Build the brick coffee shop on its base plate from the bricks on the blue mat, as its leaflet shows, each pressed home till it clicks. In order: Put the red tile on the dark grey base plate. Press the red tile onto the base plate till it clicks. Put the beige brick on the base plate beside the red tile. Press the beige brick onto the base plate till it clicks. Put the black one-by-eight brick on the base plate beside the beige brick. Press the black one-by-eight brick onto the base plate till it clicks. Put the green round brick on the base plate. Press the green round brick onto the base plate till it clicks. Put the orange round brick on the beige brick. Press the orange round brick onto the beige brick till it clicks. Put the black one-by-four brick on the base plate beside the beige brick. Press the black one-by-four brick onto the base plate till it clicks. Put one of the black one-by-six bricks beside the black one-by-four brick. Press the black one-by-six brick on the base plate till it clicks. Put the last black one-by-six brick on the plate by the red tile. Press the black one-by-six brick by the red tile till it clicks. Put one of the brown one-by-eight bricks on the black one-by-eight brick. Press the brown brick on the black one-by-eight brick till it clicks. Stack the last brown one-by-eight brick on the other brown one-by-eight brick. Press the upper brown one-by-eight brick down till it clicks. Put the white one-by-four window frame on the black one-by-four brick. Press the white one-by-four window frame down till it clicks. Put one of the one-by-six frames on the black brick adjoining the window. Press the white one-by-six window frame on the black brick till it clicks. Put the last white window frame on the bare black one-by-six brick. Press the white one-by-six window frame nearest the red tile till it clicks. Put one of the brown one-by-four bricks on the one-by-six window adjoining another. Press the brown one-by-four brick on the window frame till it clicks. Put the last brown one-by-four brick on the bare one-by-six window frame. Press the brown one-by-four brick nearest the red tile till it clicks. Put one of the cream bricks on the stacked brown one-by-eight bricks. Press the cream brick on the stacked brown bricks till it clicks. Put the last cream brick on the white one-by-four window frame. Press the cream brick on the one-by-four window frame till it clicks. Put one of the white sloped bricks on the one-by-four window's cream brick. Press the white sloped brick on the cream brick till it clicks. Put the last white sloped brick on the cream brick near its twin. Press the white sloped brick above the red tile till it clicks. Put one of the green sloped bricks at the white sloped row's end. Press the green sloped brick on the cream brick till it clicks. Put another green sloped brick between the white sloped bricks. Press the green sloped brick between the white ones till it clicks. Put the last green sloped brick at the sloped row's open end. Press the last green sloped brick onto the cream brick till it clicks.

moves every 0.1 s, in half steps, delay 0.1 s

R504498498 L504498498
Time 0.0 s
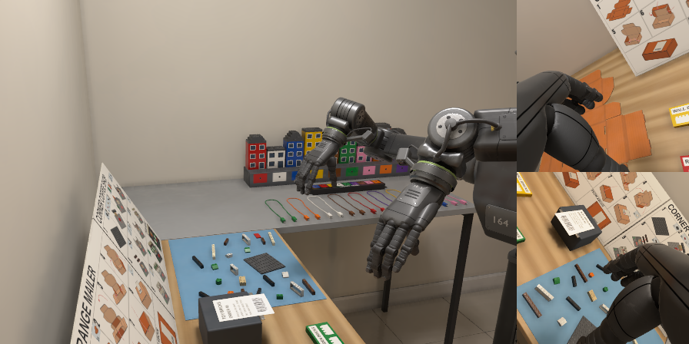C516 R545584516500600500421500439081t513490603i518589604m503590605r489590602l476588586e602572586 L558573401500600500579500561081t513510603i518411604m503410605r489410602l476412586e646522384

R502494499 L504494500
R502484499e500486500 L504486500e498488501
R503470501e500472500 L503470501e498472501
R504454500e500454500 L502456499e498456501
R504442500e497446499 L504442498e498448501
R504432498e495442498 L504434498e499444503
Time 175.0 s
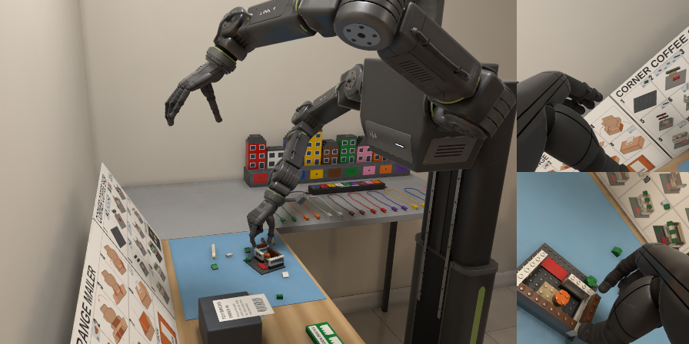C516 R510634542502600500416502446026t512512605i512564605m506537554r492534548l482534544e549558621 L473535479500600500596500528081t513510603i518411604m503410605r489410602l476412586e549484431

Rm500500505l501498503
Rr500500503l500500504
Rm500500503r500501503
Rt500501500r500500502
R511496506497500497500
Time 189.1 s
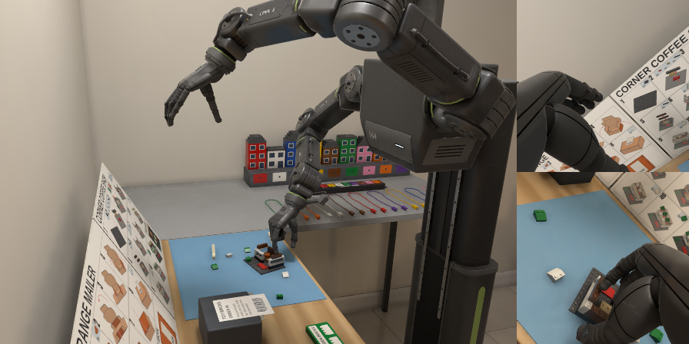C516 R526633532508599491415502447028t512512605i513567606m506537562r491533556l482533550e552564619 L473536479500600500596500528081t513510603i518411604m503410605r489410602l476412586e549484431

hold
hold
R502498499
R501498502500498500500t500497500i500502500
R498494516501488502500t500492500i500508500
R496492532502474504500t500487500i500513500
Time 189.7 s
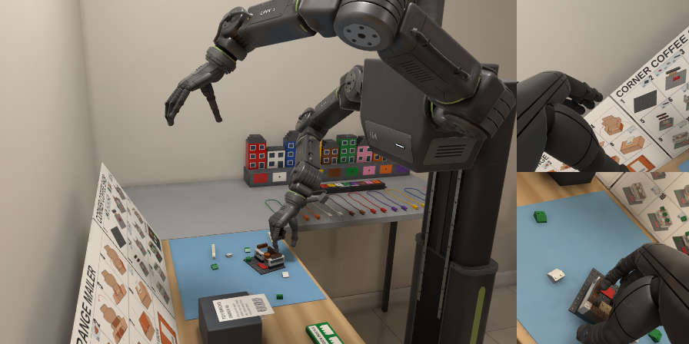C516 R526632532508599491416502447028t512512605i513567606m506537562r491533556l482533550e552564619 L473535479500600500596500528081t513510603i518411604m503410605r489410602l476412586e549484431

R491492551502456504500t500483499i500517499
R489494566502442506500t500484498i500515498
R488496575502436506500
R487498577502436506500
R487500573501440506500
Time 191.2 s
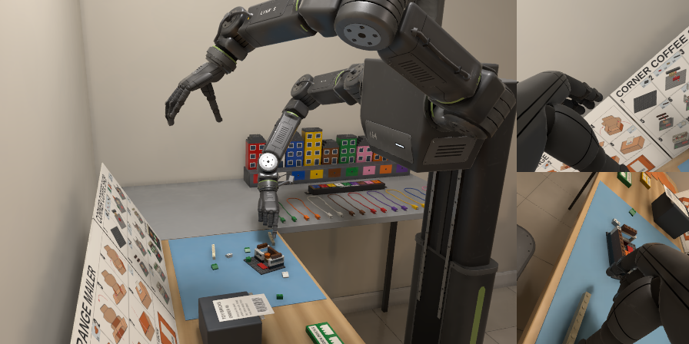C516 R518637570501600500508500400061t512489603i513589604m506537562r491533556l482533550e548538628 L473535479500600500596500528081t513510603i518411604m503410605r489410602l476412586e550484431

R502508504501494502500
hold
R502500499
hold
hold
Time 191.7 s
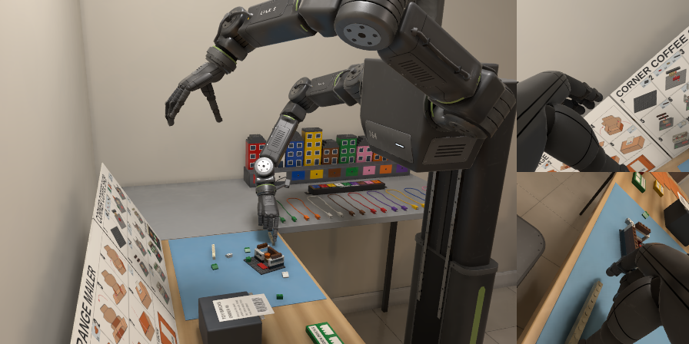C516 R518641572500600500515500401061t512489603i513589604m506537562r491533556l482533550e547540627 L474535479500600500596500528081t513510603i518411604m503410605r489410602l476412586e550484431

hold
R502500499
R503508501
R503518501
R503518501
R502514499
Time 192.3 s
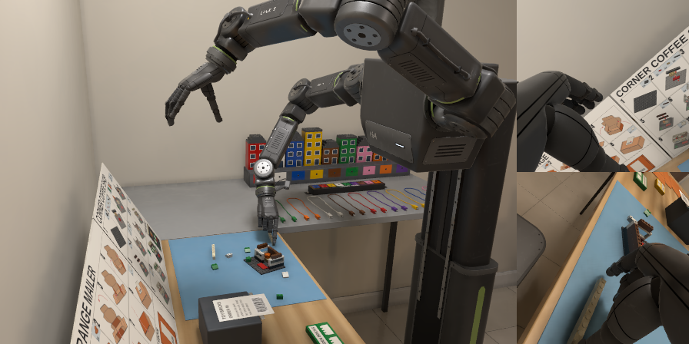C516 R518643572500600500515500401061t512489603i513589604m506537562r491533556l482533550e546541626 L473535479500600500596500528081t513510603i518411604m503410605r489410602l476412586e550484431

hold
hold
hold
Rt500508502i500498501
Rt500510501i500496501
Ri500496501
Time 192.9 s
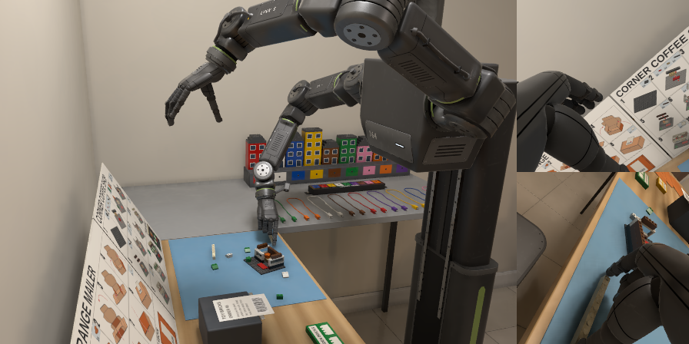C516 R518644572500600500515500401057t512493604i513588604m506537562r491533556l482533550e546542626 L473535479500600500596500528081t513510603i518411604m503410605r489410602l476412586e550484431

Rt500505500i500495501
Rt500503501i500493502
Rt500508502i500488503m500500497r500500498l500500498
Rt500510502l501500498
Rt501511501i500489502r500500497
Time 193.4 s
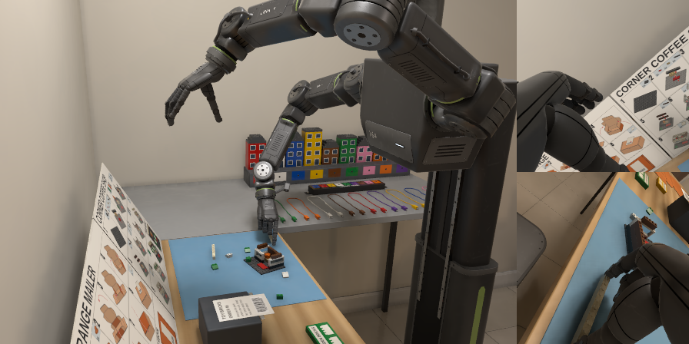C516 R518644572500600500515500401052t512496604i513585605m506537561r491533555l482533549e546542626 L473535479500600500596500528081t513510603i518411604m503410605r489410602l476412586e550484431

Rt501511501m500500497l501500498
R502500499r500500498
R502502499m500500497r500500498l500500498
hold
Rm500500497r500500498l500500498
hold
Rt499510501m500500498r500500498l500501498
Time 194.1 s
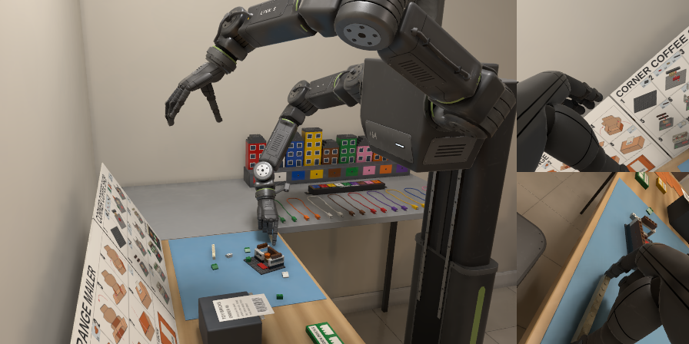C516 R518644572500600500515500401052t513497604i512585605m506537555r492533550l482533545e546542626 L473535479500600500596500528081t513510603i518411604m503410605r489410602l476412586e550484431

hold
Rm500501498r500501498
R502486495500498500500
R503464488500496500500
R504444468500490500500
R505434441500480500500
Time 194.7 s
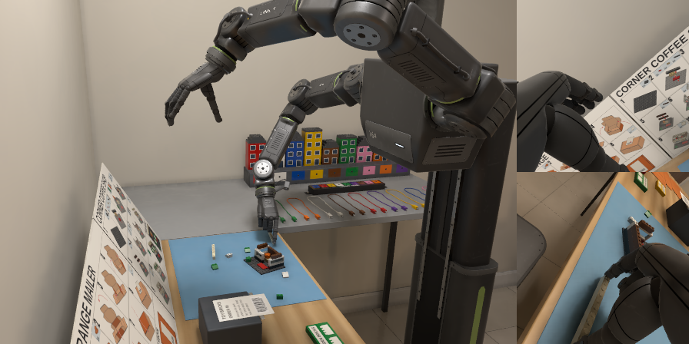C516 R518640570500600500517500402052t512497604i512584605m506538553r492534548l482534544e546540626 L473535479500600500596500528081t513510603i518411604m503410605r489410602l476412586e550484431

R507442414500472500500r500501499l500501499
R509456398500466500500
R509474392500464500500
R508488390500462500500
R508496397500464500500e436540442
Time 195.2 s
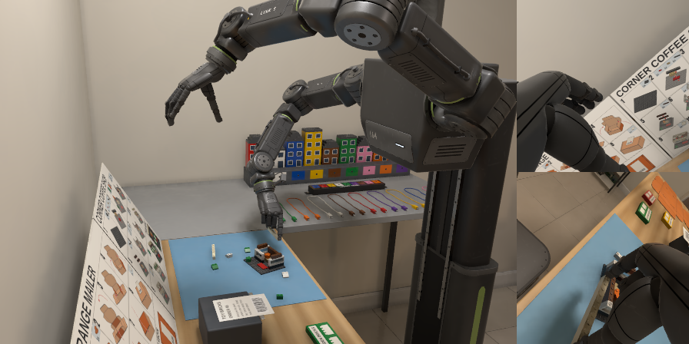C516 R519632553500600500537500407052t512497604i512584605m506538552r492535547l482535543e541542623 L473535479500600500596500528081t513510603i518411604m503410605r489410602l476412586e550484431

R508504412500470500500t501511502r500501500e443536444
R506506437500480500500e457524455
R505504465
hold
hold
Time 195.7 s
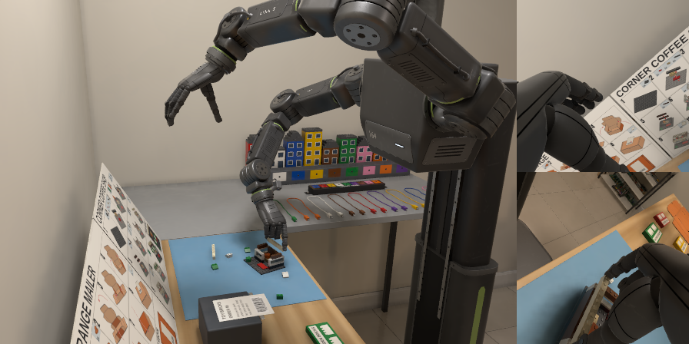C516 R520632538500600500553500415052t512497605i512584605m506538552r492536547l482535543e531549613 L473535479500600500596500528081t513510603i518411604m503410605r489410602l476412586e550484431

hold
hold
R501502497499498503500
R501504497
R501508497
R502510499
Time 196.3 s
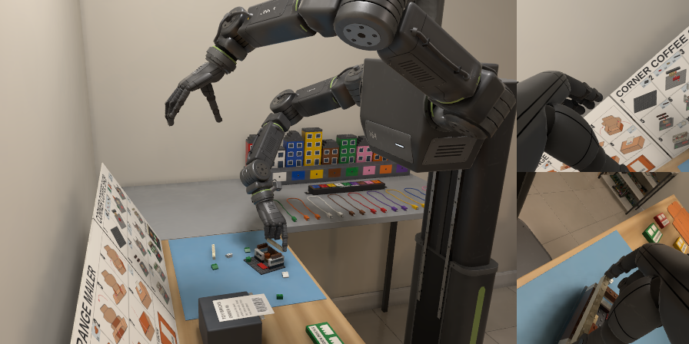C516 R519633538499600499553500415052t512497605i512584605m506538552r492536547l482535543e531549613 L473535479500600500596500528081t513510603i518411604m503410605r489410602l476412586e550484431

R501512497
R501510497
hold
R501504497
hold
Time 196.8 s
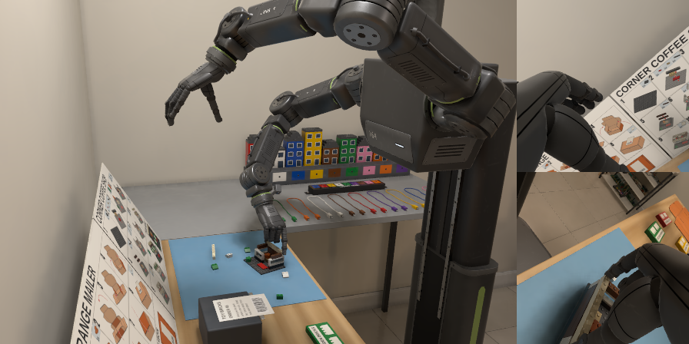C516 R519635538499600499553500415052t512497605i512584605m506538552r492536547l482535543e531550612 L473535479500600500596500528081t513510603i518411604m503410605r489410602l476412586e550484431

R502504499
hold
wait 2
R502500499t499505501i500495501
R502498499t501500500i501500500
Rt500499500i500501500
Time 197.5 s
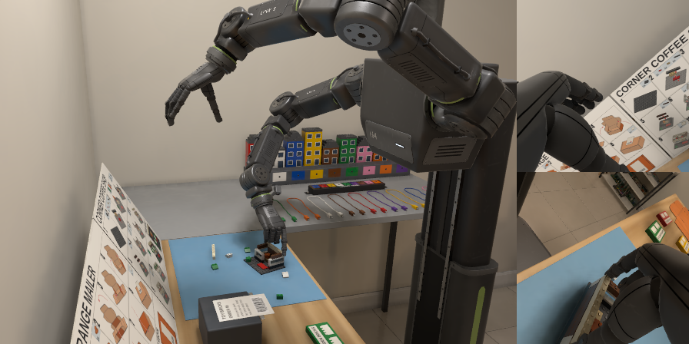C516 R519636538499600499553500415053t512496605i512585605m506538552r492536547l482535543e530551612 L473535479500600500596500528081t513510603i518411604m503410605r489410602l476412586e550484431

Rt500498500i500501500
Rt500498500i500501500
R504494498t500498499i500502499
R504484498t500496499i500503499m500499504r500500501l500499503
R504474498i500502499m500500505r500498505
R502478499m500500505l500499505
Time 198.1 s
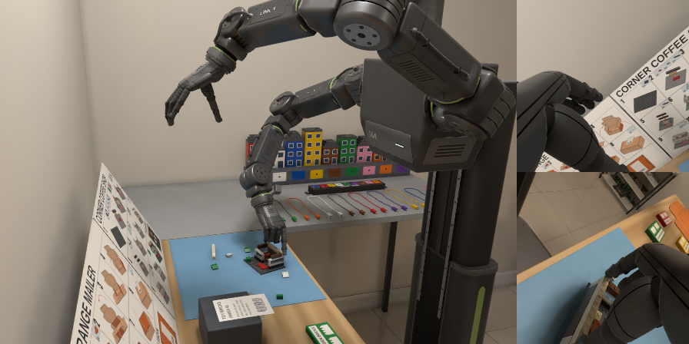C516 R519635538499600499553500415057t513493604i513587605m506537553r492536547l482535543e531550612 L473535479500600500596500528081t513510603i518411604m503410605r489410602l476412586e550484431

Rm500500505r500499503
Rm500500504r500500502
Rm500499504r500500502l500500501
Rl500500501
Rr500500503l501499502
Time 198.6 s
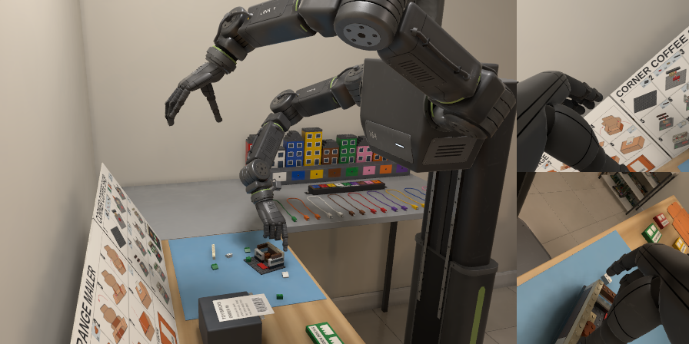C516 R519632538499600499553500415060t512490603i513589603m506536562r492534554l482533549e531549613 L473535479500600500596500528081t513510603i518411604m503410605r489410602l476412586e550484431

R504498498
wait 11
R496496506506500498500t500502501i500491502
R490496513510500498500t500507501i500489502
R487496516514502496500t500512501
R489496515514502496500t500511500i500494500
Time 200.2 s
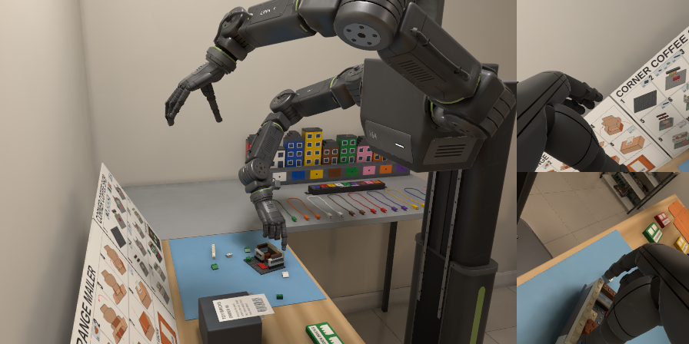C516 R518632539500600502553501415055t512492604i513582605m506536562r492534556l482533550e531549613 L473535479500600500596500528081t513510603i518411604m503410605r489410602l476412586e550484431

R491496515512500497500t500508500i500495500
R490496513512500497500t500504499
R491496515512500497500t500497499i500495500r500500499
R490496513512500497500t500498500i500499500r499500500
R492496512510500498500t500503500i500497500
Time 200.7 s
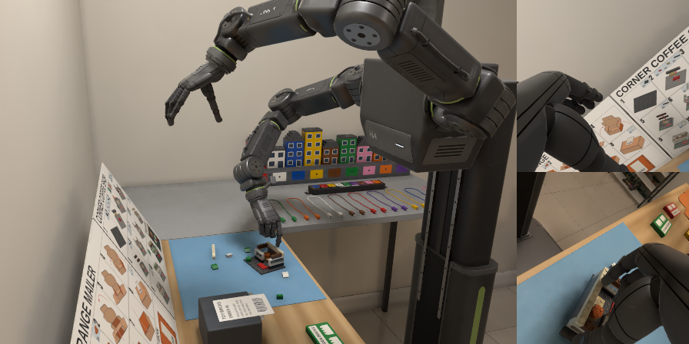C516 R516631543502599511553508415040t512503605i513574605m506536562r492534556l482533550e529548612 L473535479500600500596500528081t513510603i518411604m503410605r489410602l476412586e550484431

R493498509508500499500t500511500i500492500m500500498r500500498l500500498
R498500505506500499500t500502500i500502500m499500500r501500500l500500499
R499504503l500500501
R503514501r500500501l500500501
R503524501
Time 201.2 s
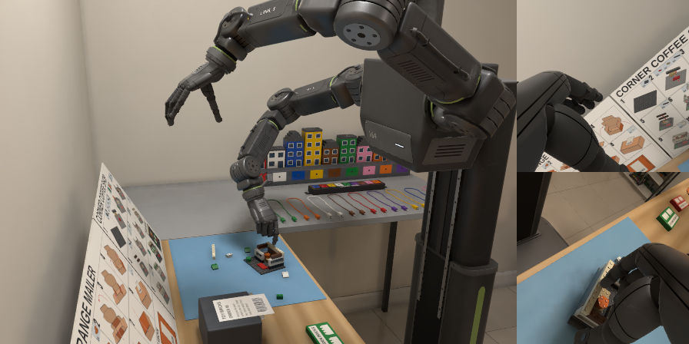C516 R514631545504599516553512416036t513506605i513572605m505536562r492534555l482533549e528548611 L473535479500600500596500528081t513510603i518411604m503410605r489410602l476412586e550484431

R503530501
R502532504
R500534504
R501530506i499503501
R500516504
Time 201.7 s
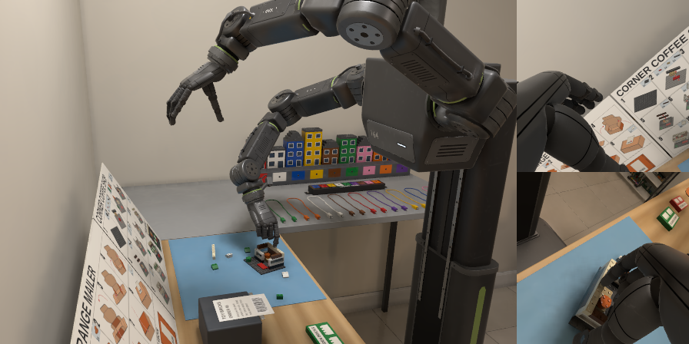C516 R514633544505599514553509416037t512504605i513572605m505536562r492534555l482533550e528549610 L474535479500600500596500528081t513510603i518411604m503410605r489410602l476412586e549484431

R502502504i499505501
R501492502
R503484501
R504482498i499504500
Ri499502500
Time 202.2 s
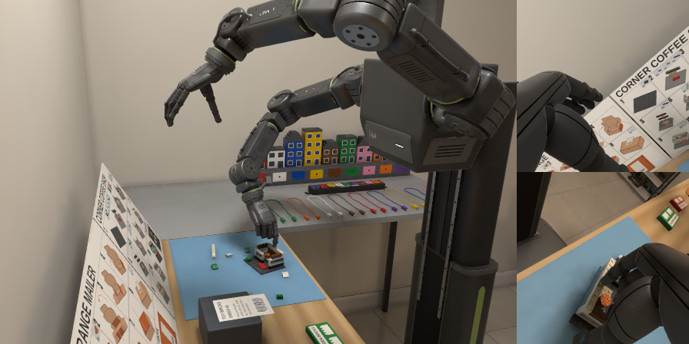C516 R514633545505599515553510416039t513504605i513575606m505536562r492534555l482533550e528549611 L473536479500600500596500528081t513510603i518411604m503410605r489410602l476412586e549484431

Ri500499500
Ri500497500
hold
hold
hold
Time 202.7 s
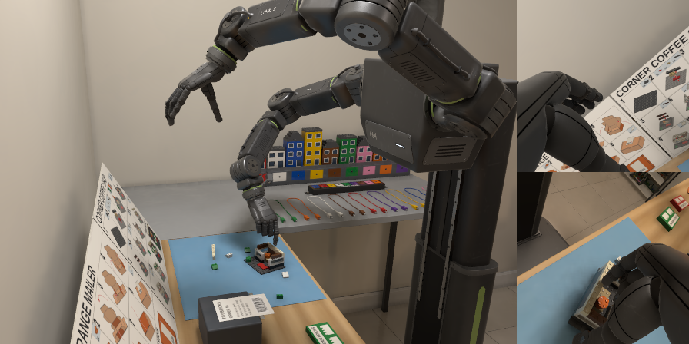C516 R514631545504599516553512416039t513504605i512575606m505536562r492534555l482533550e529548611 L473535479500600500596500528081t513510603i518411604m503410605r489410602l476412586e550484431

R478494500498508501500t500495500i500505500
R451490503494516502500t500489499i501511499
R420490506491526504500t500486498i501513498e491492495
R399494508488532507500
R387502509488536507500
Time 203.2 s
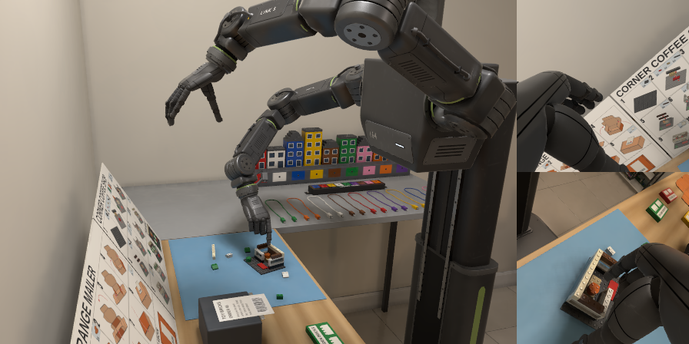C516 R508630545504599513547510412053t513495604i513584605m505536562r492534555l482533550e528547611 L474535479500600500596500528081t513510603i518411604m503410605r489410602l476412586e550484431

R383508511486538508500
R385520510486538508500i500501500
R391532509488536507500
R414548506491528508500
R439556504494520507500
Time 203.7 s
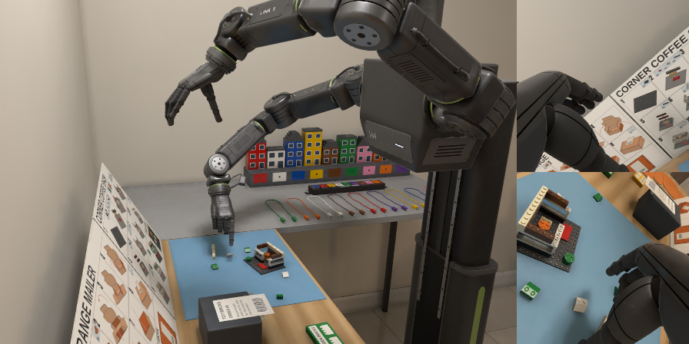C516 R483633547502600503521502402061t512489603i513590604m505536562r492534555l482533550e525551606 L473535479500600500596500528081t513510603i518411604m503410605r489410602l476412586e550484431

R468544503
hold
hold
R504500498
hold
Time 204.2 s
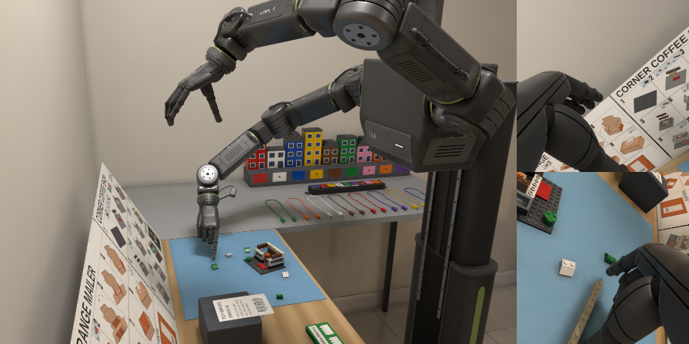C516 R475641548500600500513500401061t512489603i513589604m505536562r492534555l482533550e524557601 L473535479500600500596500528081t513510603i518411604m503410605r489410602l476412586e550484431

hold
R501508497
R501518497
R504520498
R504514498
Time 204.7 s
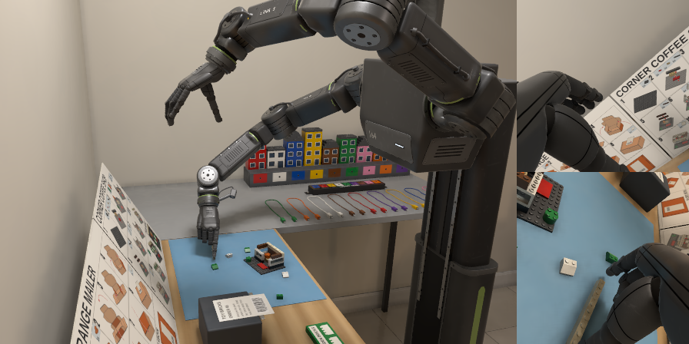C516 R475642548499600500513500401061t512489603i513589604m505536562r492534555l482533550e524558600 L473535479500600500596500528081t513510603i518411604m503410605r489410602l476412586e550484431

R504506498500500500500
hold
hold
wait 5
R503496501t500510502i500495502
hold
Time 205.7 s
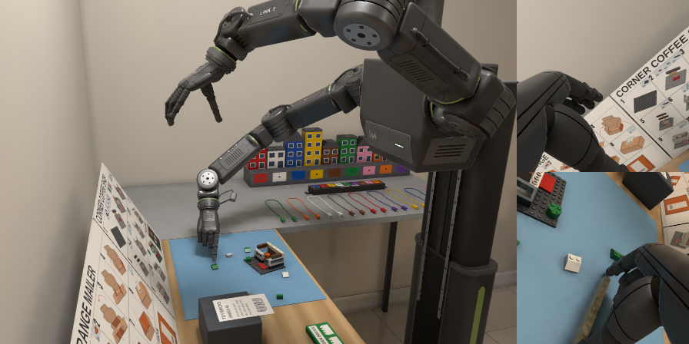C516 R475644548500600500513500401061t512489603i513589604m505536562r492534555l482533550e524559599 L473535479500600500596500528081t513510603i518411604m503410605r489410602l476412586e550484431

Rt500509501
Rt500501501i500497501
Rt500505501i500493502r500500499l500500499
Rt500510502i500488503m501500497r500500497l501500498
Ri500490502
